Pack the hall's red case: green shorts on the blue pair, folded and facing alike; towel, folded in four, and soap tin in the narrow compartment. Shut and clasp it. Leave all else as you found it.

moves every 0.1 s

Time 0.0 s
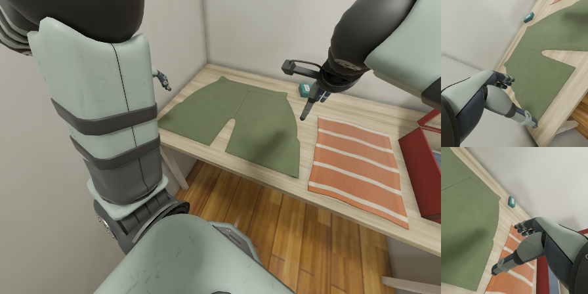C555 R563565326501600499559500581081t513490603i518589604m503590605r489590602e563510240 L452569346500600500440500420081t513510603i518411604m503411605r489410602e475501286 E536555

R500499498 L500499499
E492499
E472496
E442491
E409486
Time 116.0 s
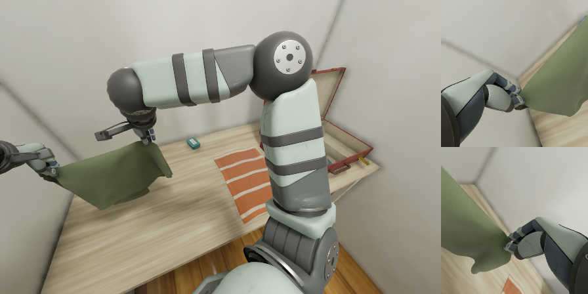C543 R442575337495600506446492584001t515529604i519544606m502542607r489538602e525515305 L394575307495600507552508415002t513471604i518457606m503457605r489462602e420516213 E457543

R500481510503491502500 L511480495502490501500
R501481510503491502500 L511480495502490501500
R501481510503491502500 L510480495503490502500
R501482509502492502500 L509482495503491502500
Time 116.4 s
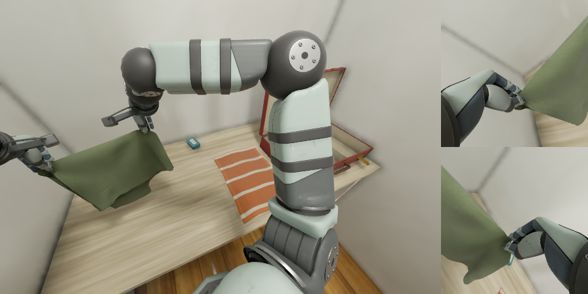C543 R442567342492599509436487576001t516530604i519545606m502542607r489538602e529515306 L398567305492599509564512424002t513471604i518457606m503457605r489462602e426512212 E457543

R500488505501495501500 L506488496
R500495501501498501500
hold
hold
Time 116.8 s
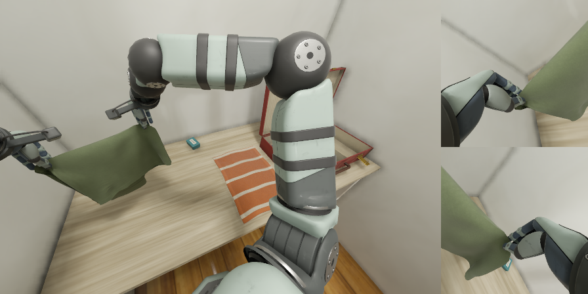C543 R441565344490599510433486573001t516530604i519545606m502542607r489538602e531515307 L399565305491599510567514427002t513471604i518457606m503457605r489462602e428511212 E457543

hold
hold
R502499498
hold
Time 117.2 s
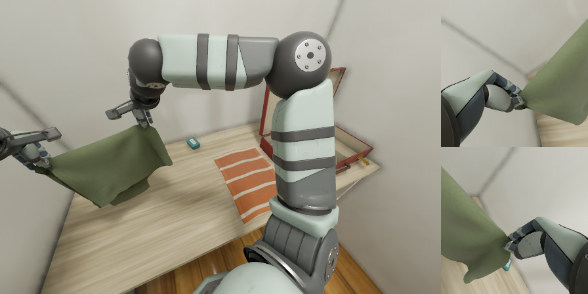C543 R441565344490599510433486573001t516530604i519545606m502542607r489538602e531515307 L399565305491599510567514427002t513471604i518457606m503457605r489462602e428511212 E457543

R501499498
hold
hold
hold
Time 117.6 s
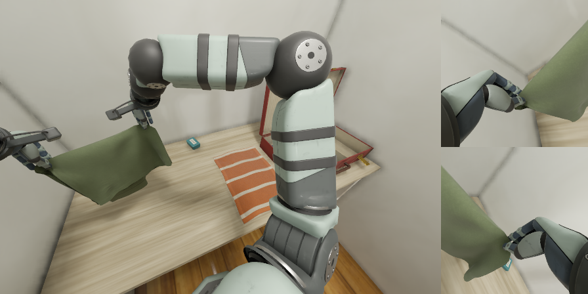C543 R442565343490599510433486573001t516530604i519545606m502542607r489538602e531515307 L399565305491599510567514427002t513471604i518457606m503457605r489462602e428511212 E457543

hold
E509500
E532502
E565504
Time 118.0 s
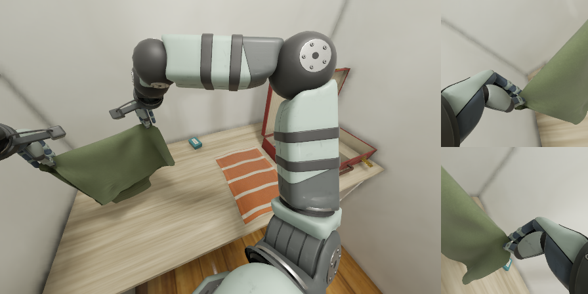C543 R443565344490599510434486574001t516530604i519545606m502542607r489538602e533515306 L401565306491599510566514426002t513471604i518457606m503457605r489462602e428511213 E458543

E598506
E620508
E625508
E610507
